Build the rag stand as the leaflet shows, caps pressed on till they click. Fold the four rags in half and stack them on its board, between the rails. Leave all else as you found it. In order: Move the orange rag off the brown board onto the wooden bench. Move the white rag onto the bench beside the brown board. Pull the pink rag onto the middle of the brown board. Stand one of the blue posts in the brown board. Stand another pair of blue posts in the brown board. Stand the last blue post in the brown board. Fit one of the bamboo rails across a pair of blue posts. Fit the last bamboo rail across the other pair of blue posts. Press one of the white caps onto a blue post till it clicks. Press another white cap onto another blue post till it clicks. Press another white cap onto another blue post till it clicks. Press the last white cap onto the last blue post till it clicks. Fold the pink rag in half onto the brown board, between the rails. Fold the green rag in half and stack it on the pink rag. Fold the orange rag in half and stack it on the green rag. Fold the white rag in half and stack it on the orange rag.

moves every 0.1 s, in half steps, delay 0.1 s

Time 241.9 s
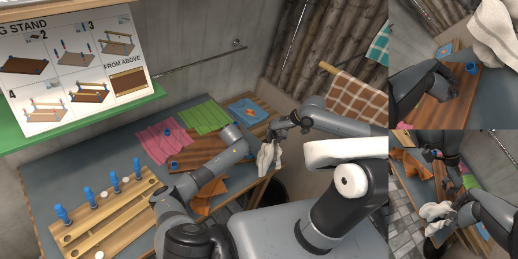C545 R599693427515598492414517548000t521550618i525565625m506546624r487548621e675630357 L562721436500600500455500411010t517467624i525440625m506440624r486440621e492679346

hold
hold
hold
hold
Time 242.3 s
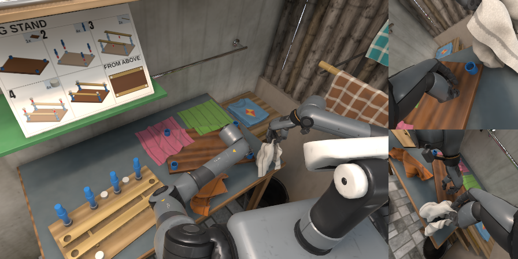C545 R599693427515598492414517548000t521550618i525565625m506546624r487548621e675630358 L562721436500600500455500411010t517467624i525440625m506440624r486440621e492679346

hold
hold
hold
hold
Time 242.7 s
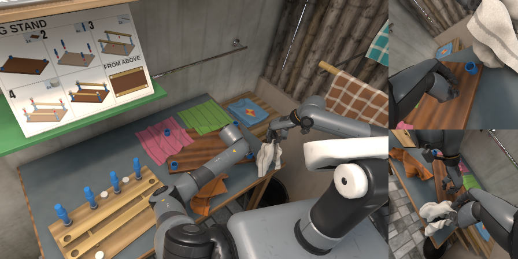C545 R599693427515598492414517548000t521550618i525565625m506546624r487548621e675630358 L562721436500600500455500411010t517467624i525440625m506440624r486440621e492679347

hold
hold
hold
R498496498 L492488500500498500500t500502500i500497500m500497500r500497500
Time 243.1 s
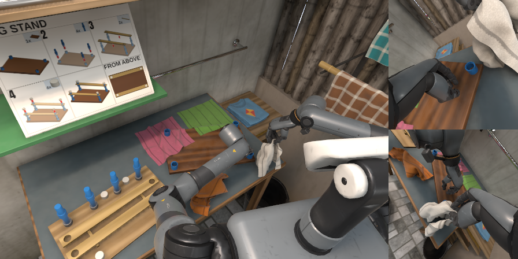C545 R599693427515598492414517548000t521550618i525565625m506546624r487548621e675630357 L562721436500600500455500411010t517467624i525440625m506440624r486440621e492679346

R494492496502500502500 L482476499500496500500t500508500i501492500m500492500r499491500
R490488495502500504500 L472464498500494500500t500513500i501487500m500487500
R486486493502500504500 L466456498500494500500t500517500i502484500m500484500r499489500
R485484491504500506500 L460454499500492500500t500518500i502483500m500483500r499486500
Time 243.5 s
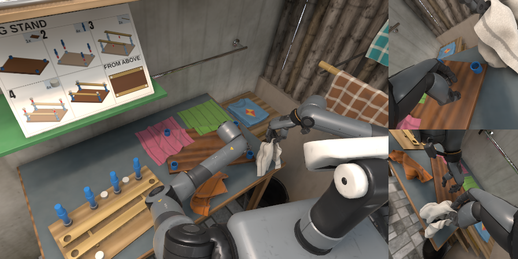C545 R598692427513599492414515548000t521550618i525565625m506546624r487548621e675629357 L557715436500600500458500409030t516476624i526430625m506429624r486432621e489678346

R487484491504500506500 L452460501500490500500t500518500i502483500m500483500r498481500
R485490491504500506500 L448470501500488500500t500517500i502484500m500484500r499484501
R481496491504500506500 L444480502500488500500r499486500
R481502491504500506500 L440490504500488500500
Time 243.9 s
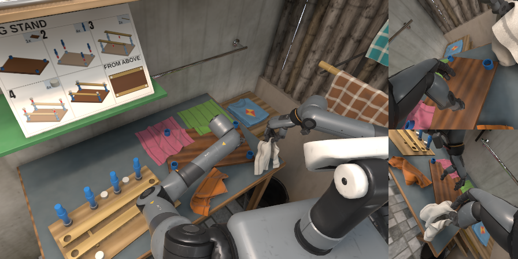C545 R594689425509600495413510549000t521550618i525565625m506546624r487548621e676628356 L547707436500600500466500406074t516498624i528408625m506408625r484411622e483677345

R483508491502500506500 L437494506500488500500
R482512493502500504500 L437496506500486500500
R484514493502500504500 L438496504500486500500
R484514493504500504500 L440496504500488500500
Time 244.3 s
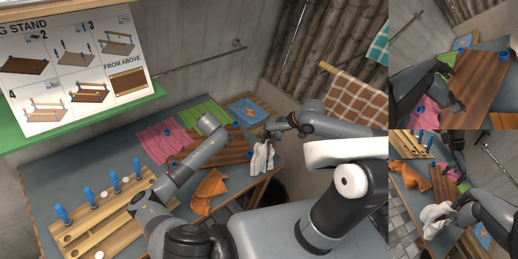C545 R590691423505600497413506549000t521550618i525565625m506546624r487548621e676629356 L533706437500600500475500403080t516502624i528406625m506405624r483405621e477678341

R484516493504500504500 L437496506500488500500
R484516493502500504500 L440498504500486500500e475492488
R486516493502500504500 L439496506500486500500
R488514493 L446496505500488500500
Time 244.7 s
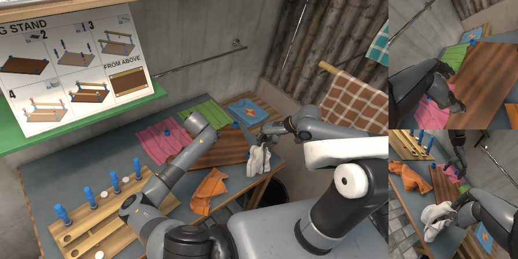C545 R587694422502600499413502549000t521550618i525565625m506546624r487548621e676631356 L520705438500600501485501401080t516502624i528406625m506405624r483405621e472677338

R488512495502500502500 L452498503500490502500
R492508498 L464498504500492502500
R494506498 L476498502
R498504498500500502500 L486498501500498500500
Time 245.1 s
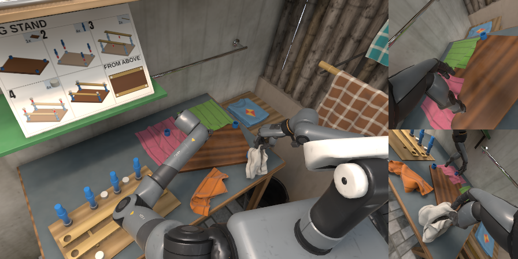C545 R585696421501600500413501549000t521550618i525565625m506546624r487548621e676633356 L510704439500600500492500400080t516502624i528406625m506405624r483405621e468676336

hold
hold
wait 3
R500498498
R498496494
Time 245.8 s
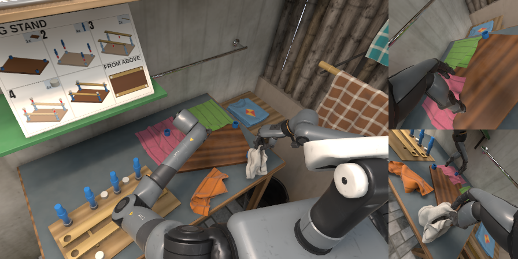C545 R584697421500600500413500549000t521550618i525565625m506546624r487548621e676634356 L509704439500600500492500400080t516502624i528406625m506405624r483405621e468676336

R498496494
hold
hold
hold
